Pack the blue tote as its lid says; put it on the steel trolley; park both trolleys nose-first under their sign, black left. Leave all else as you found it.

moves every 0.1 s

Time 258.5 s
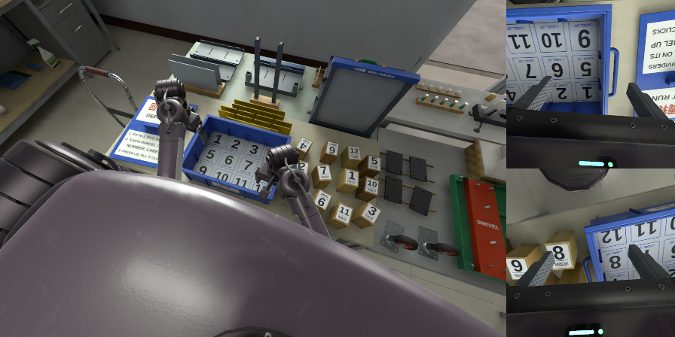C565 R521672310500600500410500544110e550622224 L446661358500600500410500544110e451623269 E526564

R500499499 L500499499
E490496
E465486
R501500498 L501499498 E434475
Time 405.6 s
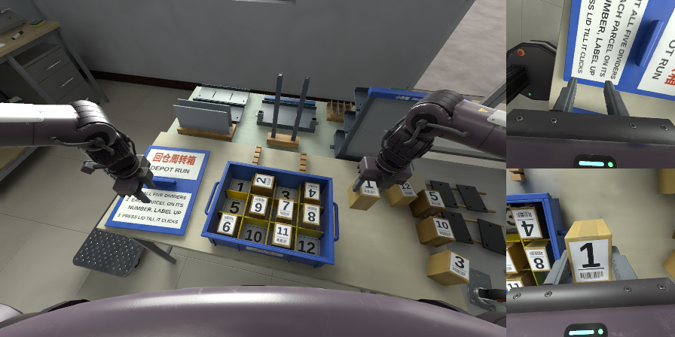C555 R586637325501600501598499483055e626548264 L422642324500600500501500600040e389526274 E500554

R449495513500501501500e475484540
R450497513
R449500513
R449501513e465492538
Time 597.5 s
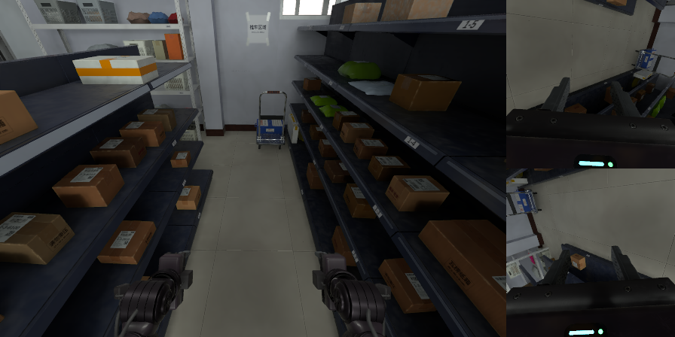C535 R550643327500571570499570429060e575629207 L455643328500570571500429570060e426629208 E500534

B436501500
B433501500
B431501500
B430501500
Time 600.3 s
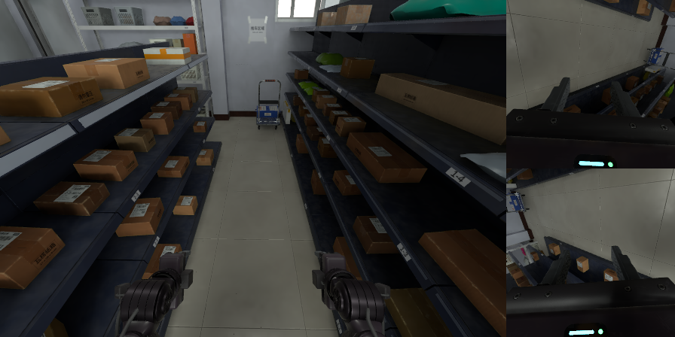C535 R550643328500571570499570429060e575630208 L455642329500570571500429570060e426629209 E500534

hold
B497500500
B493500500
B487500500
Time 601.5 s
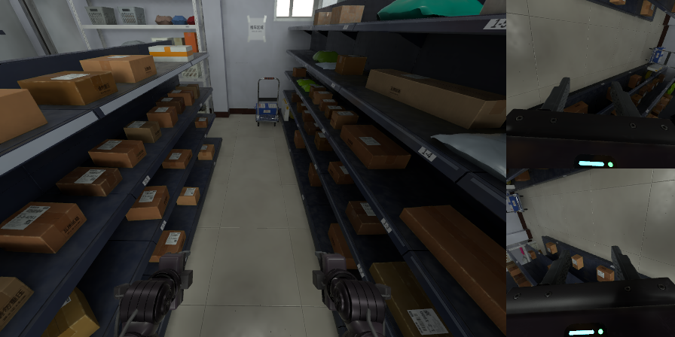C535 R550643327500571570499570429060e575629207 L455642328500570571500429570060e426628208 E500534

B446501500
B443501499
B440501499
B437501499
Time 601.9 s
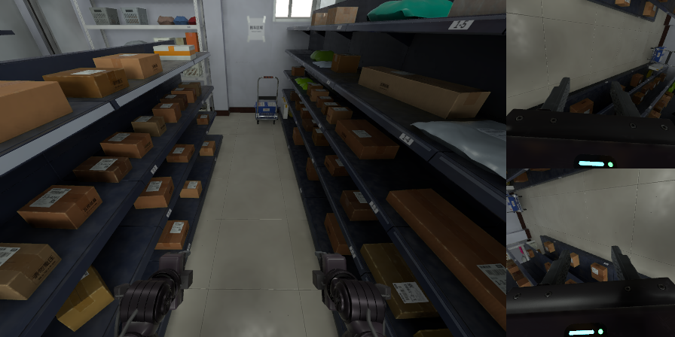C535 R550643327500571570499570429060e575629207 L455642328500570571500429570060e426629208 E500534

B434501499
B432501499
B431501499
B430501499
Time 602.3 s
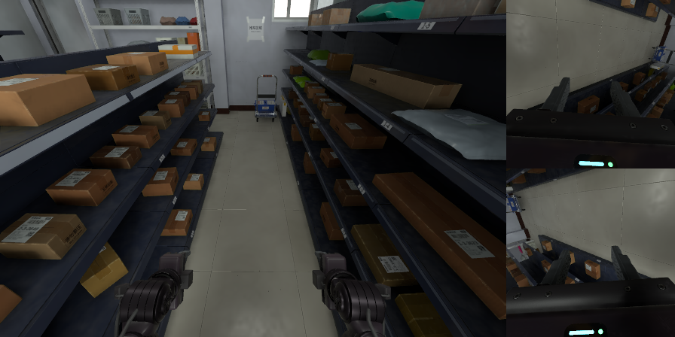C535 R550643328500571570499570429060e575629207 L455642328500570571500429570060e426629208 E500534

B429502499
B428502499
B427501499
B427501499
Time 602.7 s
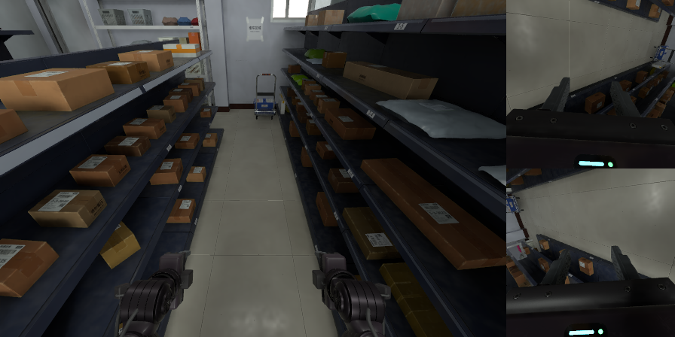C535 R550643328500571570499570429060e575629207 L455643328500570571500429570060e426629208 E500534

B427501499
B429501499
B430501499
B431501499
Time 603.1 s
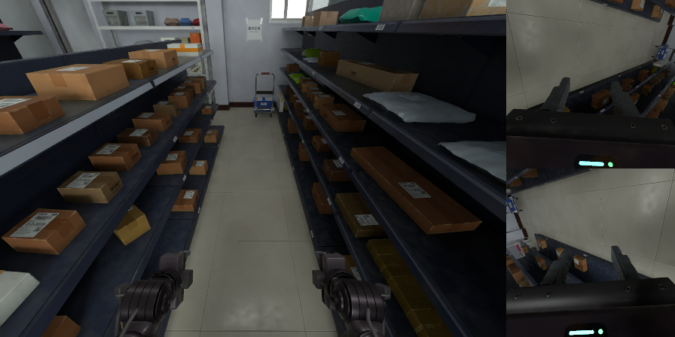C535 R550643328500571570499570429060e575630208 L455642328500570571500429570060e426629209 E500534

B433501500
B436501500
B438501499
B441502499
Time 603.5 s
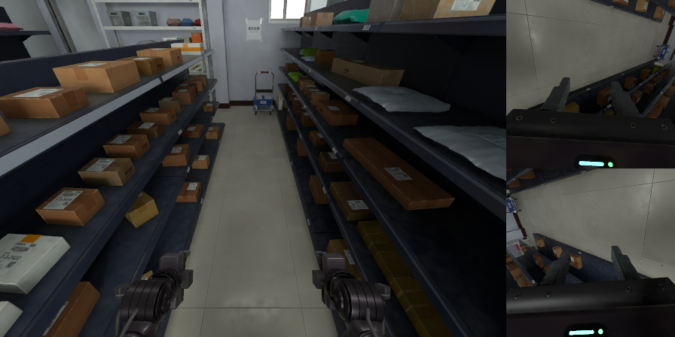C535 R550643328500571570499570429060e575630208 L455643329500570571500429570060e426629209 E500534

B444502499
B448501499
B451500499
B455500500
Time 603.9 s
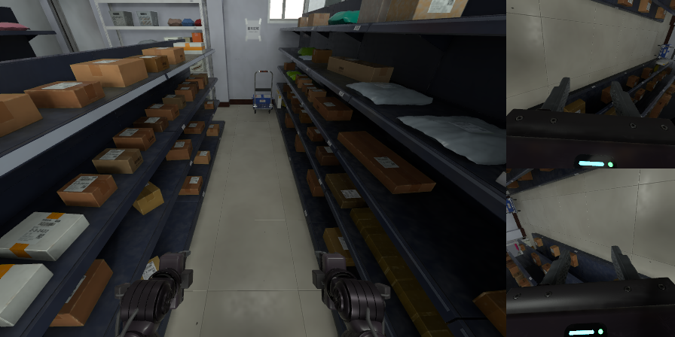C535 R550643328500571570499570429060e575630208 L455643329500570571500429570060e426629209 E500534

B460501500
B465501500
B469501499
B473500499
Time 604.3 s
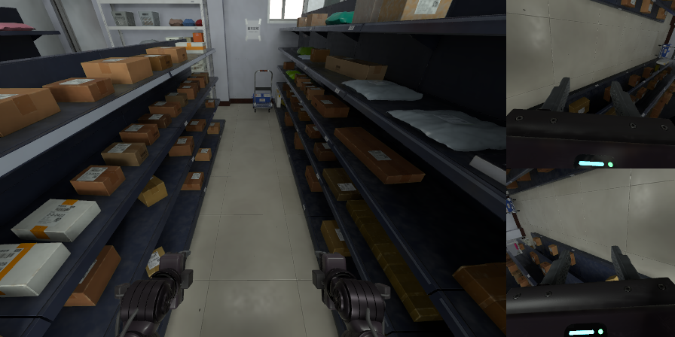C535 R550643328500571570499570429060e575630208 L455642329500570571500429570060e426629209 E500534

B478500500
B484500500
B489500500
B494500500
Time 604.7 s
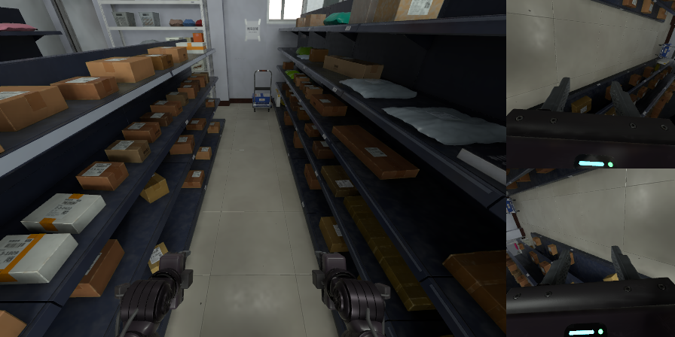C535 R550643328500571571499571429060e575630208 L455642329500570571500429570060e426629209 E500534

hold
hold
hold
B498500500
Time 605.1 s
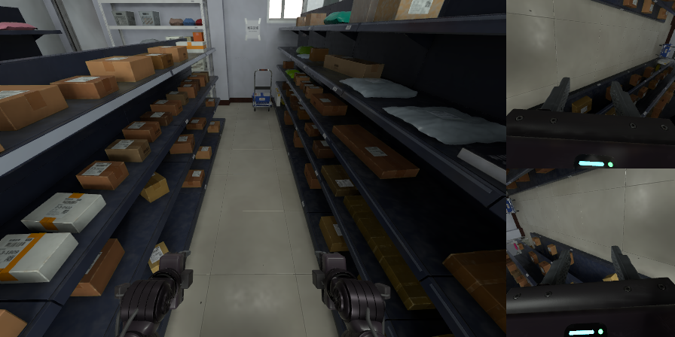C535 R550643328500571570499570429060e575630208 L455643328500571571500429571060e426629208 E500534

B494500500
B489500500
B485500500
B481500500
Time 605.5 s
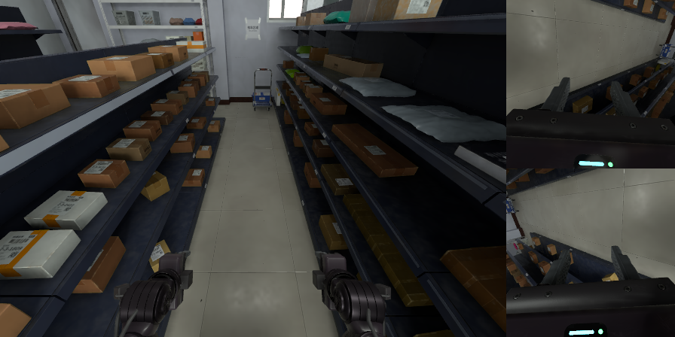C535 R550643327500571570499570429060e575629207 L455643328500571571500429571060e426628208 E500534

B477500500
B473501500
B469501500
B465500500
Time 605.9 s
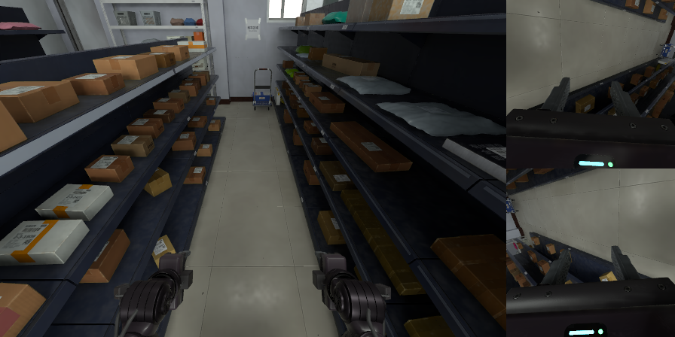C535 R550643327500571570499570429060e575629207 L455643328500571571500429571060e426629208 E500534

B461500500
B457501500
B454501500
B451501500
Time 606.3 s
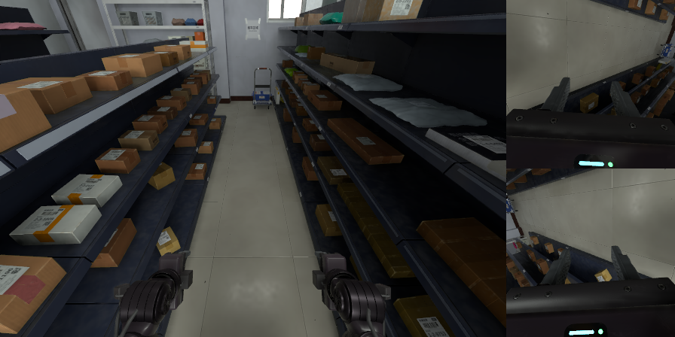C535 R550643327500571570499570429060e575629207 L455642328500570571500429570060e426629208 E500534

B448501500
B445500500
B442500500
B439501500
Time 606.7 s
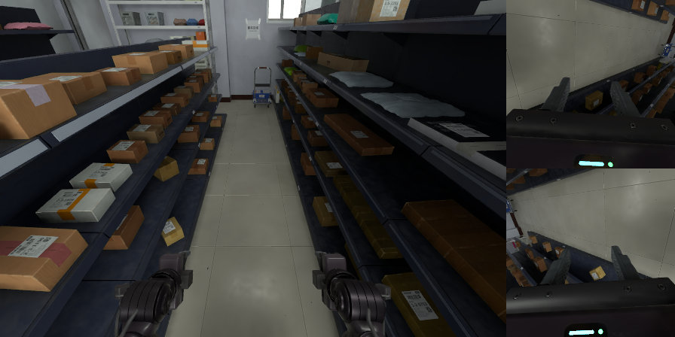C535 R550643327500571570499570429060e575629207 L455643328500570571500429570060e426629208 E500534

B437501500
B435501500
B433501500
B431501499
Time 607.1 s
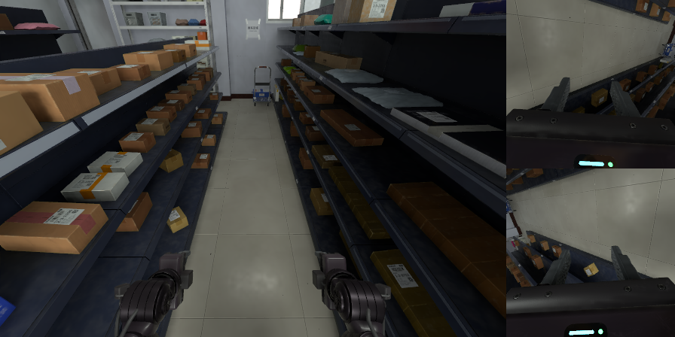C535 R550643328500571570499570429060e575629207 L455643328500570571500429570060e426629208 E500534

B430501499
B429501500
B428501500
B427501500
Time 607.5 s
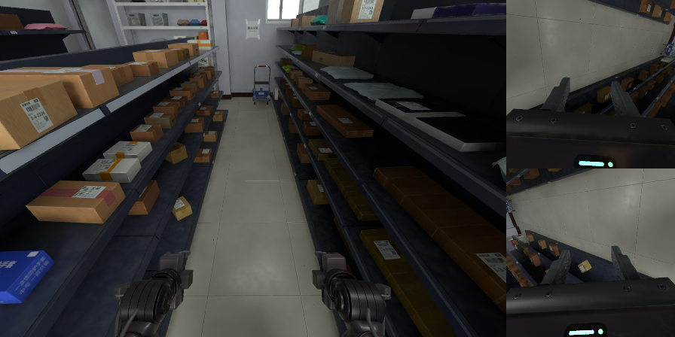C535 R550643328500571570499570429060e575629207 L455643328500570571500429570060e426629208 E500534

B426501500
B426501500
B426501500
B427501500
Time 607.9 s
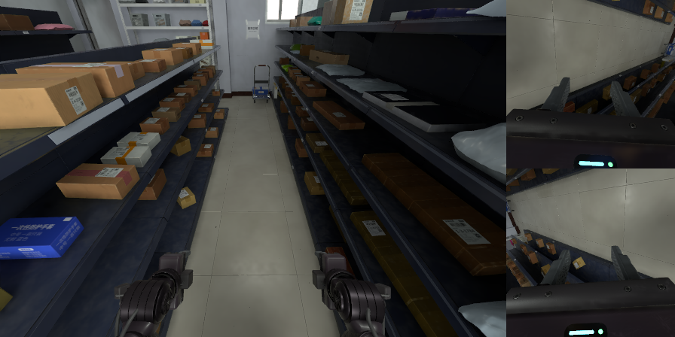C535 R550643328500571570499570429060e575630208 L455642328500570571500429570060e426629209 E500534

B427501500
B428500500
B429500500
B430501500
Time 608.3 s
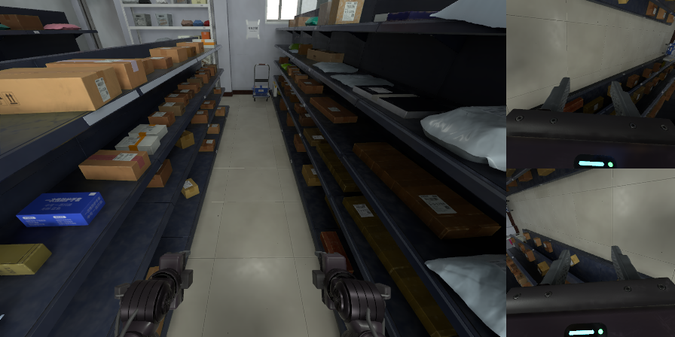C535 R550643328500571570499570429060e575630208 L455643328500570571500429570060e426629209 E500534

B432501500
B434501500
B436501500
B438501500
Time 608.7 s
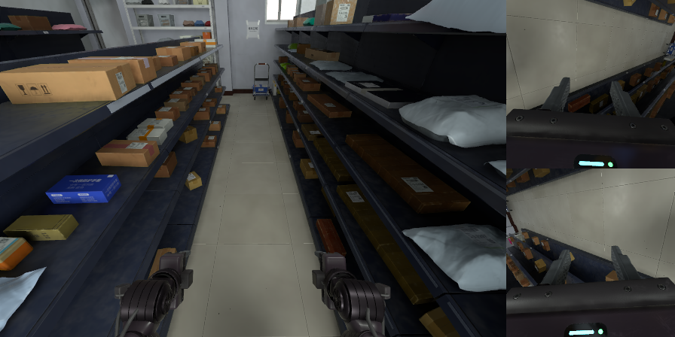C535 R550643328500571570499570429060e575630208 L455643328500570571500429570060e426629209 E500534

B441501500
B443501500
B446501500
B450500500
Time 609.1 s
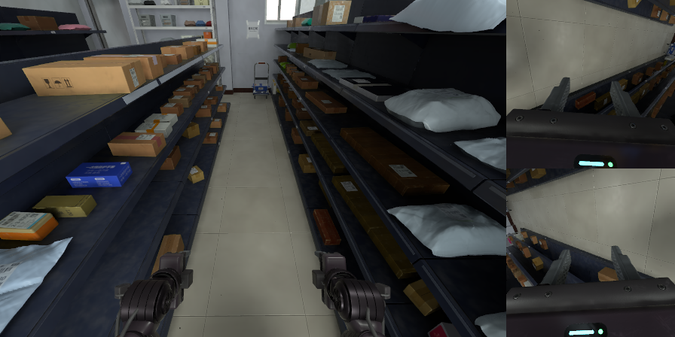C535 R550643328500571570499570429060e575630208 L455643329500570571500429570060e426629209 E500534

B453500500
B456501500
B459501500
B463500500
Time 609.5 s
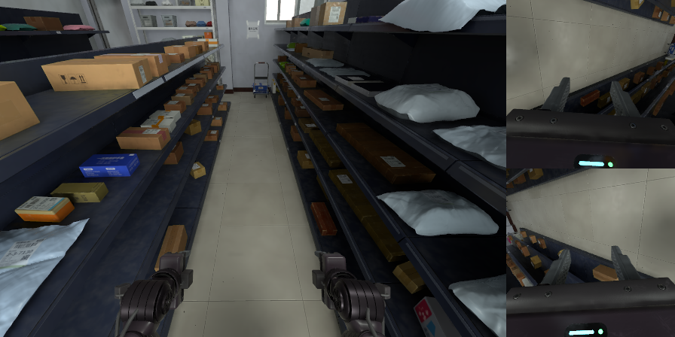C535 R550643328500571570499570429060e575630208 L455643329500570571500429570060e426629209 E500534

B467500500
B471501499
B475501499
B479500500
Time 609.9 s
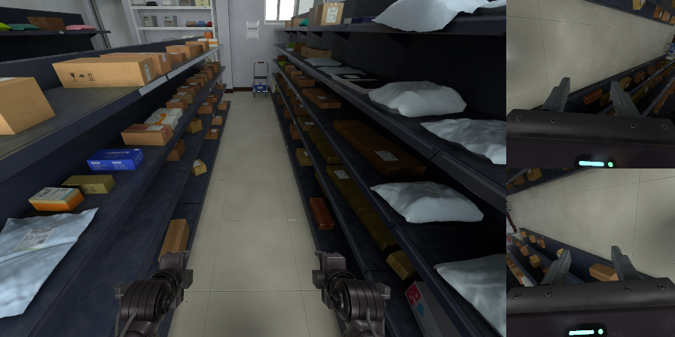C535 R550643328500571570499570429060e575630208 L455642329500570571500429570060e426629209 E500534

B483500501
B488500500
B492500500
hold
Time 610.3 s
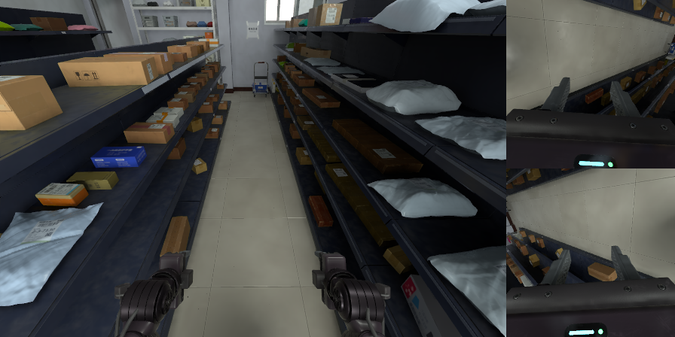C535 R550643328500571570499570429060e575630208 L455642329500570571500429570060e426629209 E500534

B498501500
B495502499
B490504499
B485506500
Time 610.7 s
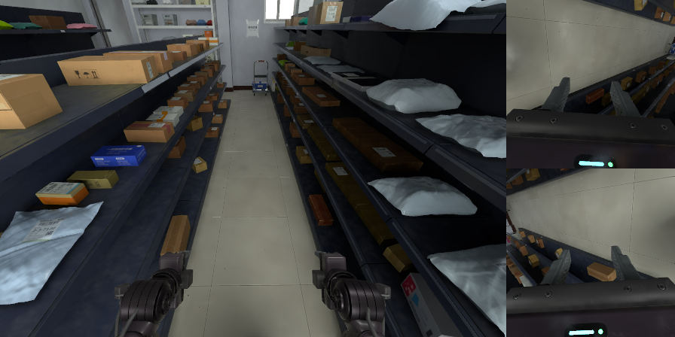C535 R550643327500571570499570429060e575629207 L455643328500571571500429571060e425629207 E500534

B481509500
B476511499
B472512499
B468514499
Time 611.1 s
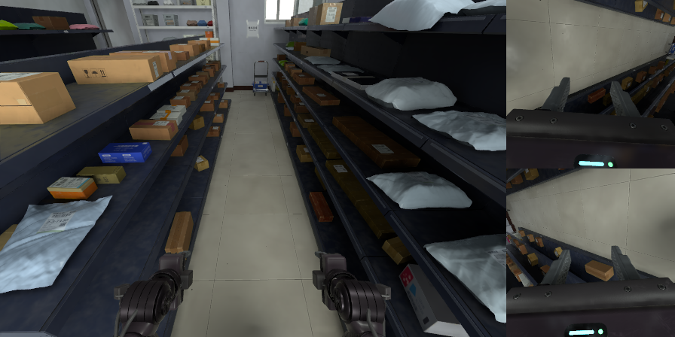C535 R550643327500571570499570429060e575629207 L455643328500571571500429571060e426628208 E500534

B465516499
B461517499
B457518499
B454520498
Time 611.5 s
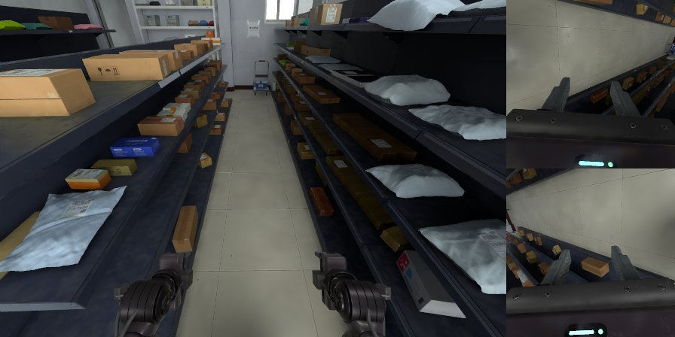C535 R550643327500571570499570429060e575629207 L455643328500571571500429571060e426629208 E500534

B450522498
B447524498
B445525499
B442526498
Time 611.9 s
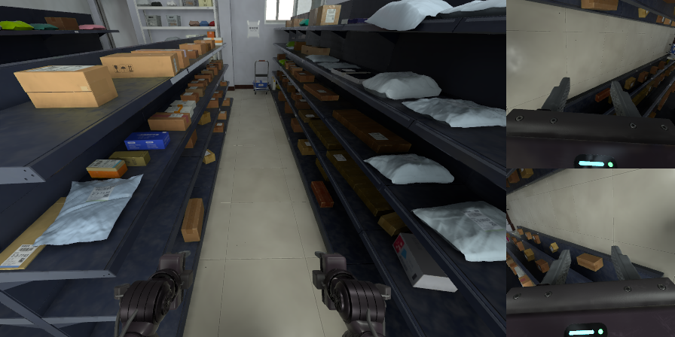C535 R550643328500571570499570429060e575629207 L455642328500570571500429570060e425629208 E500534

B440526498
B438527498
B437528498
B436529498
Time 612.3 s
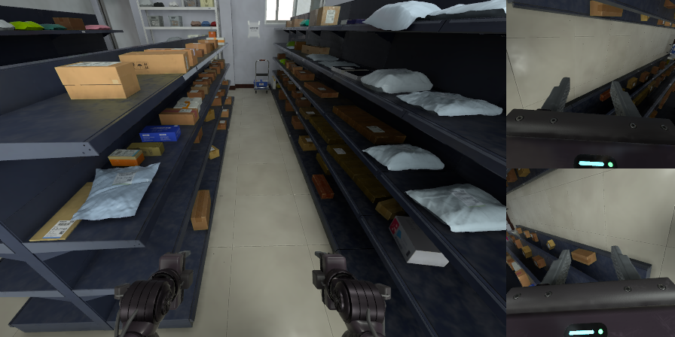C535 R550643328500571570499570429060e575629207 L455642328500570571500429570060e425629208 E500534

B435529498
B433529498
B433529498
B433530498
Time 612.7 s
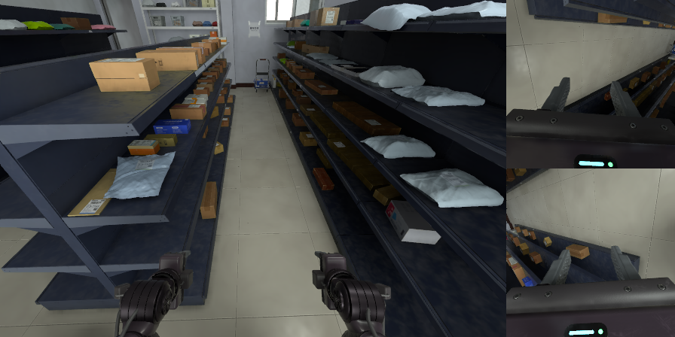C535 R550643328500571570499570429060e575629208 L455643328500570571500429570060e426629208 E500534

B434530498
B434529498
B435528498
B436528498
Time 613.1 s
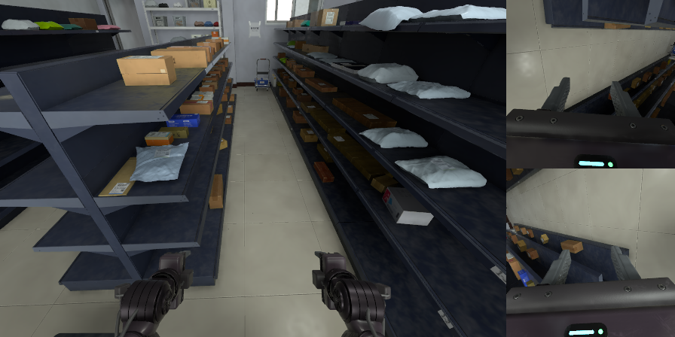C535 R550643328500571570499570429060e575630208 L455643328500570571500429570060e426629209 E500534

B438528498
B439527498
B442526498
B444525498
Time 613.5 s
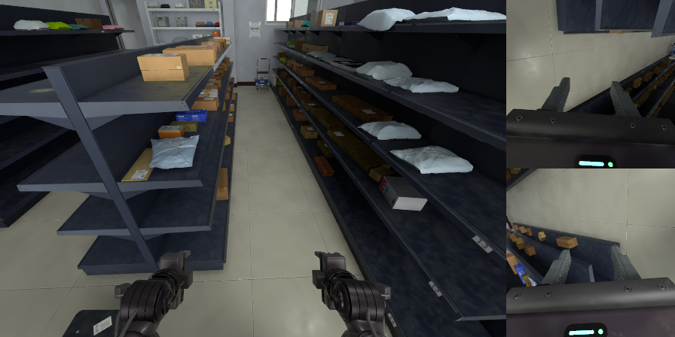C535 R550643328500571570499570429060e575630208 L455643328500570571500429570060e426629209 E500534

B447523498
B449522498
B453521498
B456520499
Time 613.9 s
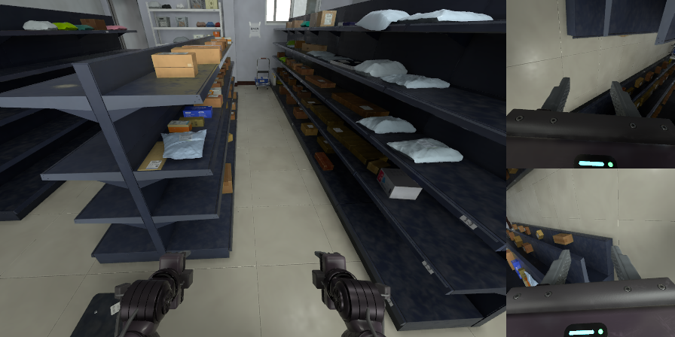C535 R550643328500571570499570429060e575630208 L455642329500570571500429570060e426629209 E500534

B460518499
B463516499
B467514499
B471513499
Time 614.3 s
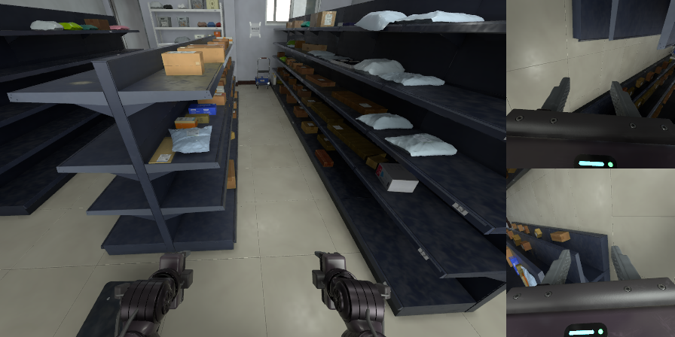C535 R550643328500571570499570429060e575630208 L455643329500570571500429570060e426629209 E500534

B475511499
B480509499
B485507500
B489505500
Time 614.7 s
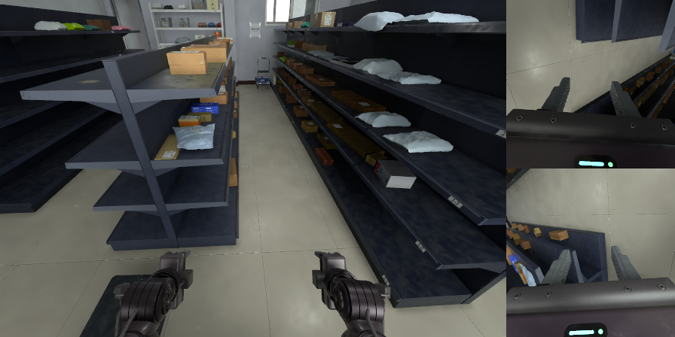C535 R550643328500571571499571429060e575630208 L455642329500570571500429570060e426629209 E500534

B493503500
hold
hold
hold
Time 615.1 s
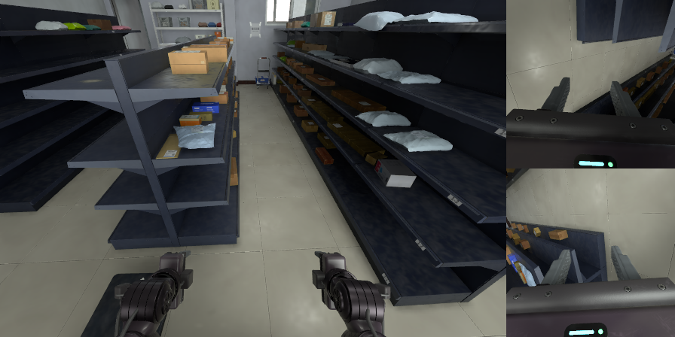C535 R550643328500571570499570429060e575630208 L455643328500570571500429570060e426629209 E500534

hold
hold
hold
E500505
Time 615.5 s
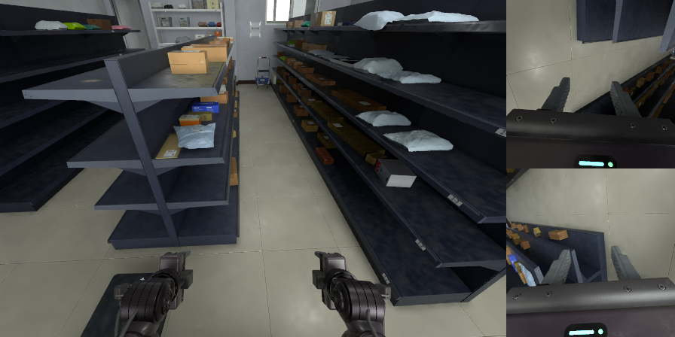C535 R550643328500571570499570429060e575630208 L455643328500570571500429570060e426629209 E500534

E500517
E500525
E500522
hold
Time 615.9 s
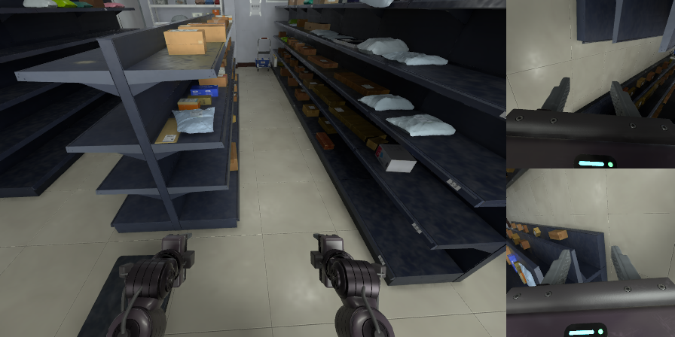C540 R550641328500571570499570429060e575628208 L455641329500570571500429570060e426627209 E500539

hold
hold
hold
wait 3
B499502500
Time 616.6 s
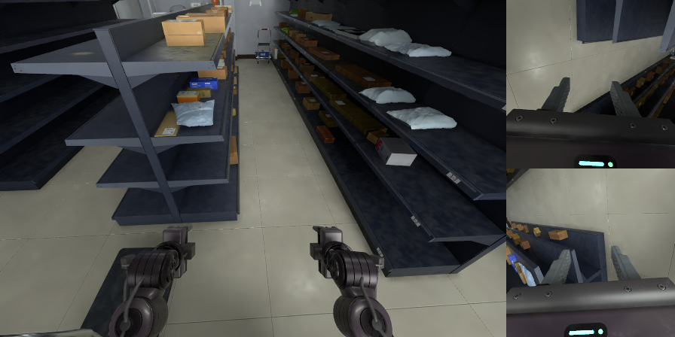C541 R550640328500571570499570429060e575627208 L455640329500570571500429570060e426626209 E500540

B496508499
B492514498
B489520498
B486526498
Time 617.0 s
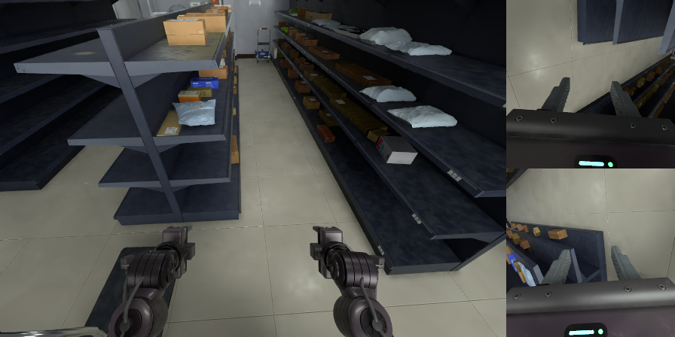C541 R550640328500571570499570429060e575627208 L455640329500571571500429571060e425626209 E500540

B483531497
B480536496
B478541496
B475545495
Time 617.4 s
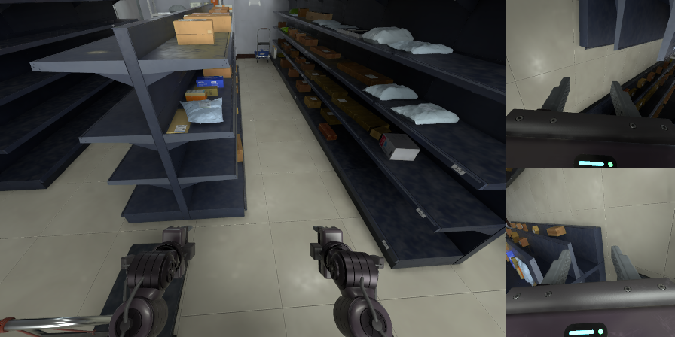C541 R550640328500571570499570429060e574627208 L455640329500570571500429570060e425626209 E500540

B473548495
R499499499 B471552495
B470556494
B468558494
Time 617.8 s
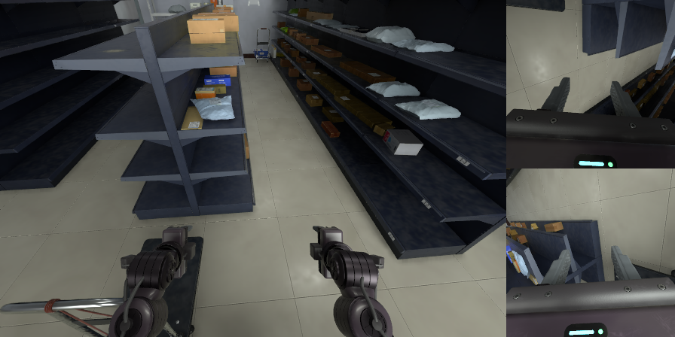C541 R550640328500571570499570429060e574627208 L455640329500570571500429570060e425626209 E500540

B467560494
B467561494
B466562493
B466562494
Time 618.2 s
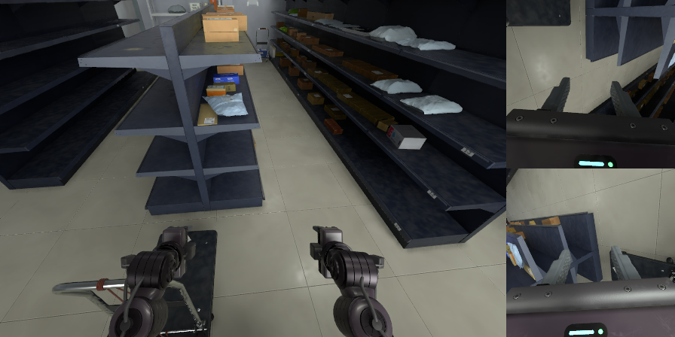C541 R550640328500571570499570429060e575627208 L455640329500570571500429570060e426626209 E500540

B466562494
B467561494
B468559493
B469557494
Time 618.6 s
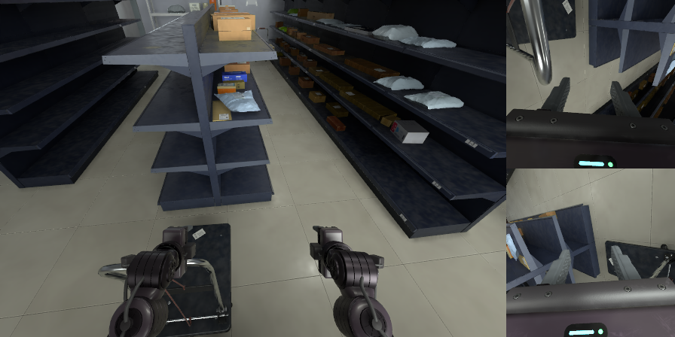C541 R550640329500571570499570429060e575627208 L455640329500570571500429570060e426626210 E500540

B470555494
B471552495
B473548495
B476544496
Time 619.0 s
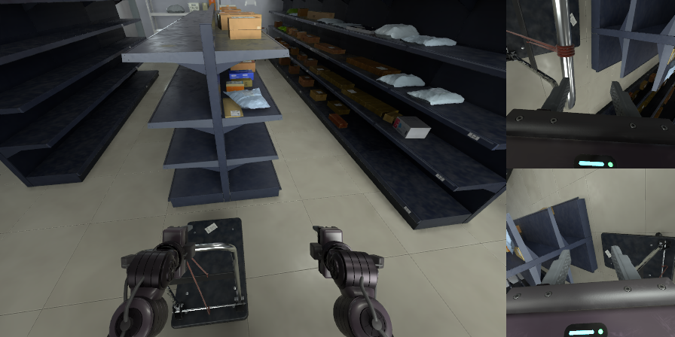C541 R550640329500571570499570429060e575627208 L455640329501570571500429570060e426626210 E500540

B478540496
B481535496
B484529497
B487524498
